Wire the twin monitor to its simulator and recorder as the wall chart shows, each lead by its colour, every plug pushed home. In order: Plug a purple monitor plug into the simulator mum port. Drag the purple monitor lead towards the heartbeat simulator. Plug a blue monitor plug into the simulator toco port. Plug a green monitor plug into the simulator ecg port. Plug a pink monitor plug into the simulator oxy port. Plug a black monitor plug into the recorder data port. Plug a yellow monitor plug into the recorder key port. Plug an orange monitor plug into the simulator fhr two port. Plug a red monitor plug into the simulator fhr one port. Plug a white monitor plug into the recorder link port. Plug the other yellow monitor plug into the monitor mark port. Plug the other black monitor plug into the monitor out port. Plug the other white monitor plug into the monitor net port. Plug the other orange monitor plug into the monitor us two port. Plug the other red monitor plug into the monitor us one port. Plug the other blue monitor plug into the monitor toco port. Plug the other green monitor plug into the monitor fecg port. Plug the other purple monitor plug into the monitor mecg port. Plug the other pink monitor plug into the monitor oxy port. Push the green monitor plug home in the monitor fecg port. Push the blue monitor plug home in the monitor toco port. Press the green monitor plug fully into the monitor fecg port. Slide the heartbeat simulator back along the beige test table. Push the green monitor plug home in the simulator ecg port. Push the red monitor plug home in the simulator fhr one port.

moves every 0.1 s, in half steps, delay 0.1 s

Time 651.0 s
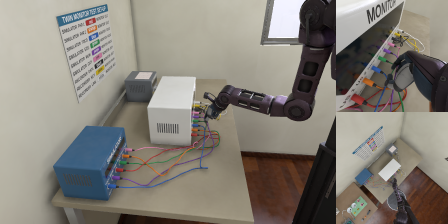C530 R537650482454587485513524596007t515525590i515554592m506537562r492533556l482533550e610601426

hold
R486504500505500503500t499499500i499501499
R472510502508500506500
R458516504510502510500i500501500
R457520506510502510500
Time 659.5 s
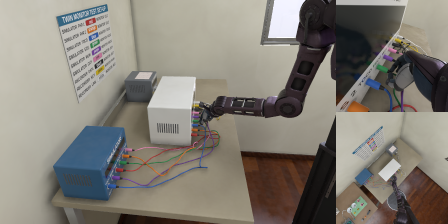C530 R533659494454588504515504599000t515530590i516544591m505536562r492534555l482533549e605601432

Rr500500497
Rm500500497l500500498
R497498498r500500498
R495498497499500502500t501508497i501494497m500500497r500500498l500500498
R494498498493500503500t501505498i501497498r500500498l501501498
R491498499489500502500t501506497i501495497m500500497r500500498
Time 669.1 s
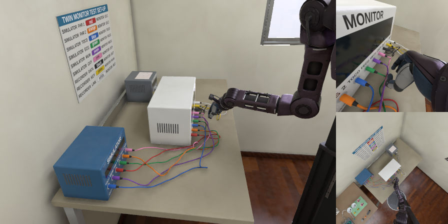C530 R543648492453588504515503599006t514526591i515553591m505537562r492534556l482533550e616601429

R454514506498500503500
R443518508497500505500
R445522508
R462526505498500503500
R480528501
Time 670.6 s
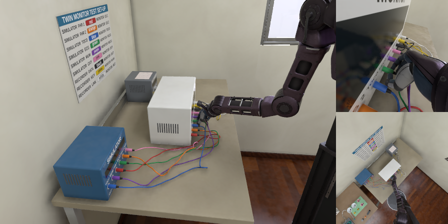C530 R529658494450586502515507599003t515528591i515550593m505537562r492534556l482533550e602601432

Rt501511493i502489492m500500498r500500498l500500498
Rt503518488i504483487m500500497
Rt503518488i504482487r500500497l500500498
Rt503519489i504482488m500500497l500500498
Rr500500498
Rm500500497r500500498l500500498
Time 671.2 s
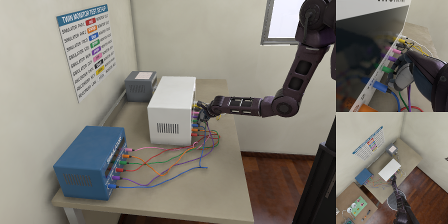C530 R529658494450586502515507599001t515529590i515549591m505537558r492534552l482533547e602601432

Ri504481487r500500498
R498498499501500498500
R497498498500500490500m500500498r500500498l500501498
R492496497497500483500
R488496496497500480500
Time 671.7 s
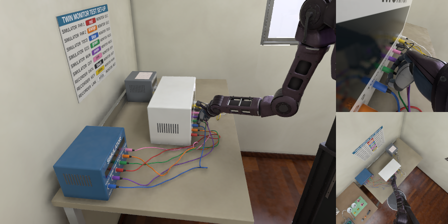C530 R529658494455589501515506599001t515529590i515549592m505537555r492534549l482534544e600600433

R485494497497500483500t503519488m500501498r500501498l500501499
R487496498501500498500
R490498497501500513500
R490498497495500514500
R488498499493500507500r499501499
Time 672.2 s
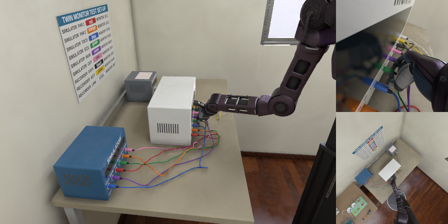C530 R529658494456590499516509598001t514530590i515549592m505538553r492535547l482535543e599600434

R487498498507498500500
R487496498518498498500
R487496498503500502500
R487498498488500504500
R486496500499498502500
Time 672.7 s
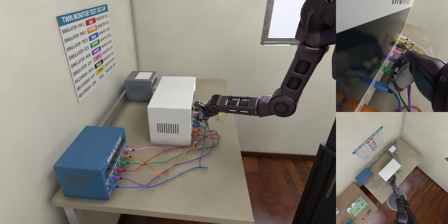C530 R529658494455590500516508598001t513530590i515549592m505538553r491535547l482535543e599600433

R485496497514498498500
R484498498503500500500e495498507
R484498498485500504500e498494523
R484496498490498503500
R484496498504498501500
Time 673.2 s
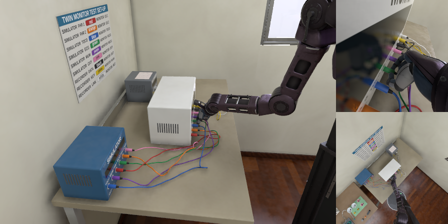C530 R529658494456590498516510598001t513530590i515549592m505538553r491535547l482535543e599600435

R487498498
R491498499504498501500
R496500499
R497500500
R497500500
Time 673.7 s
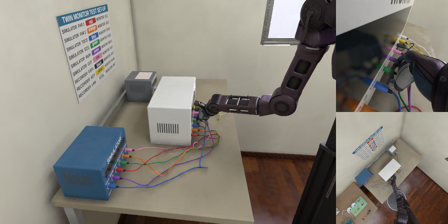C530 R529658494456590501515507599001t514530590i515549592m505538553r491535547l482535543e600600434

hold
R496500499
hold
Rt503513492i503486491
R497500498t501504498i501495498
Rt500499500i500501500
R498500496t500497500i500504500
R498498496t500497500
R500488497
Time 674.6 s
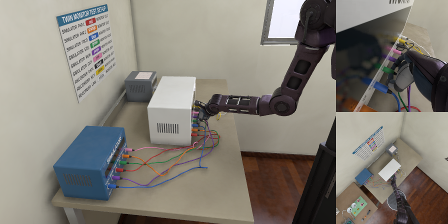C530 R529658494455590501515507599005t514527590i515551592m505538553r491535547l482535543e600600434

R505476496
R525464493i499501500m500499503r500500501l500499502
R544460490m500500505r500499503
R556464491m500500505r500499506l501498504
R550474491m500500505l500500503
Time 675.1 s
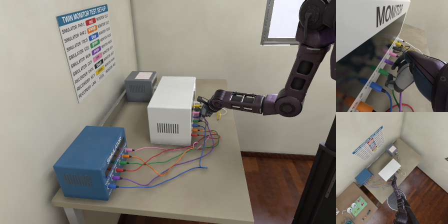C530 R535651493456590501515507599007t514525590i515553592m505537557r491535549l481534545e609601431

R531486495m500499504l500500503
Rm500500502r500500502l500500502
Rm500500502r500500502
hold
Rr500500501l501500501
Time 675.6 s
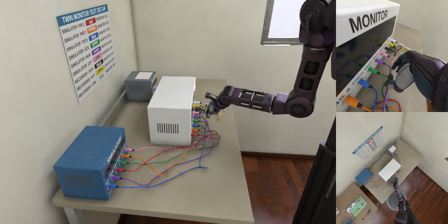C530 R540648492456590501515507599007t514525590i515553592m505537561r491534554l482533549e613601431

hold
R502488497502500501500
R505470496502500504500l500499501
R510450497501500508500
R511430498502502511500
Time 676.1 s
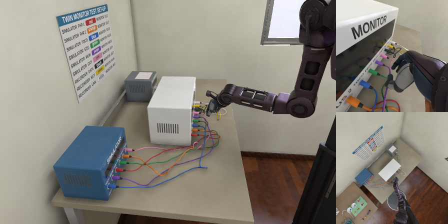C530 R541643492453588502515506599007t514525590i515553592m505537562r491534555l482533550e615600430

R505412503503502517500r500500501e526496509
R496396509505502523500e518496516
R482382519508502530500e506496519
R470374525509504536500e489498522
R457370533512504535500e468498534
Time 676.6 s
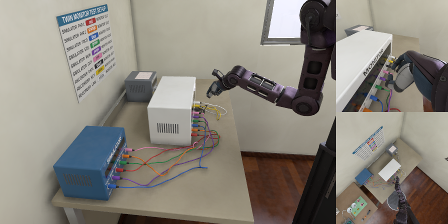C530 R538615496434575507516505599007t514525590i515553592m505537562r491534556l482532550e618600433

R448376542511502530500e449496547
R437382551509502526500e432490562
R429390555509502521500e421480569
R423396560510502514500e411470574
R419400565509502511500e405458575
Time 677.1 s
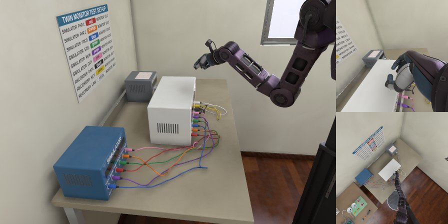C530 R521585510420559514517500598007t514525590i515553592m505537562r491534556l482532550e600596449

R417402569509502509500e406448573
R415406567509502509500e410438571
R414406569509502509500e414428566
R418410567507502507500e420420558
R423412563508502506500e427416551
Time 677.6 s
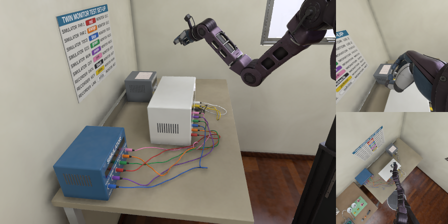C530 R499560528416552518519496598007t514525590i515553592m505537562r491534556l482532550e577579466

R432424555508502506500e438418542
R442436547507502505500e451424534
R452446540505502503500
R465460529505502503500
R474470519
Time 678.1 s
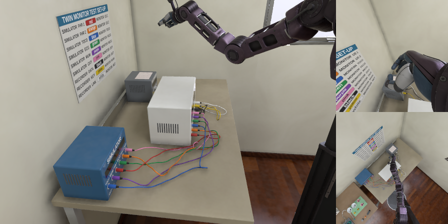C530 R484544541415548522521491597007t514525590i515553592m505537562r491534556l482532550e565560474

R486482510
R493492503
hold
hold
R502500497
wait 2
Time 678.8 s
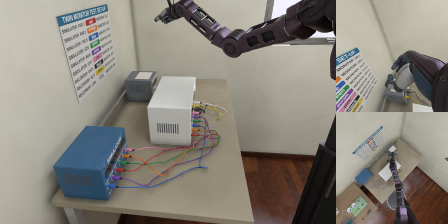C530 R482542543415547523521491597007t514525590i515553592m505537562r491534556l482532550e563557475

R502498494
hold
hold
hold
B501500503
B502502512
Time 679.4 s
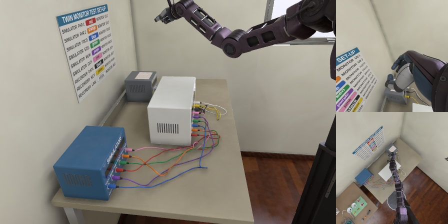C530 R481542542415547523521491597007t514525590i515553592m505537562r491534556l482532550e563557475

B504504524
B507506535
R499498492 B509508546
B511509556
B512511564
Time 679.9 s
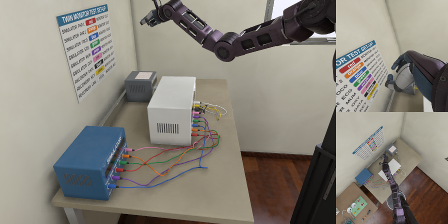C530 R459542514412547510507491599007t514525590i515553592m505537562r491534556l482532550e550558459

B513512571
B514513576
B514513579
B515514580
R504498498499500502500 B515514581
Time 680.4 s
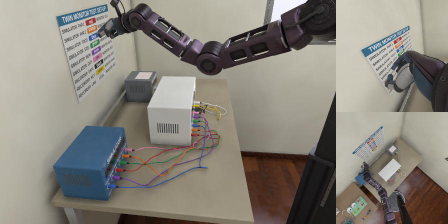C530 R428542451413547486479491597007t514525590i515553592m505537562r491534556l482532550e530557423

R504498498 B514513577
B513512572
B512512566
B511510559
B509508550
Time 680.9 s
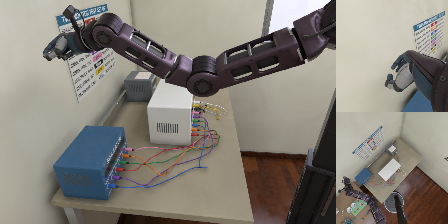C530 R416542387419547464455491589007t514525590i515553592m505537562r491534556l482532550e521558386

B508506539
B506505528
B503503515
hold
hold
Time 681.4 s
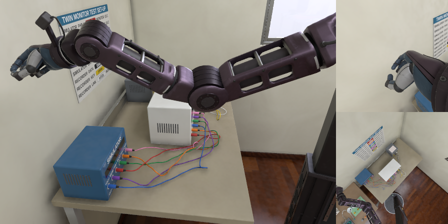C530 R415542364423547457448491585007t514525590i515553592m505537562r491534556l482532550e521558372

hold
hold
hold
hold
R503502500
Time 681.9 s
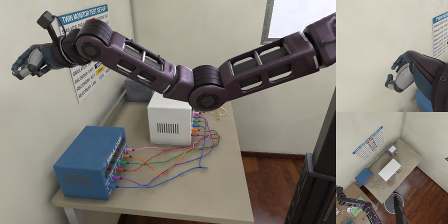C530 R415542365423547457448491585007t514525590i515553592m505537562r491534556l482532550e521558373

R503508500e500508500
R503518500e497518500
R503526500e497526500
R503532500e500532500
R504540498e500538500
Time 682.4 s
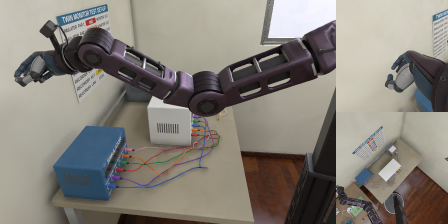C530 R415547365423547457448491585007t514525590i515553592m505537562r491534556l482532550e521563373

R504548498e500544500
R503552500e501546498
R503546500e500542500
R503540500e500540500
R503538500e497538500
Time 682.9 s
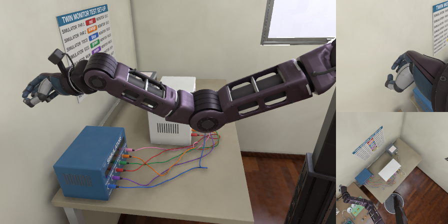C530 R415560365423547457448491585007t514525590i515553592m505537562r491534556l482532550e521575373

R503538500e498540499
R504540498e498542499
R504542498e500542500
R503542500e499540502
R503540500e499540502
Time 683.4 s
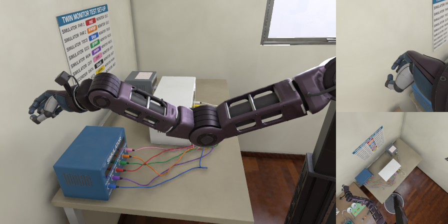C530 R415571365423547457448491585007t514525590i515553592m505537562r491534556l482532550e521586373

R503542500e497540500
R503540500e498540499
R503540500e498540499
R503542500e500540500
R501540498e499538502
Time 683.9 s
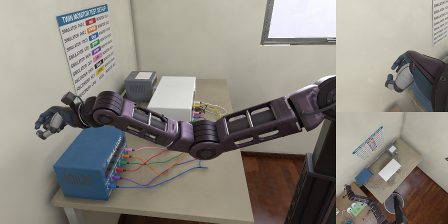C530 R415582365423547457448491585007t514525590i515553592m505537562r491534556l482532550e521597373

R501540498e499540502
R504542498e498544499
R504542498e500544500
R503542500e500542500
R503544500e500542500
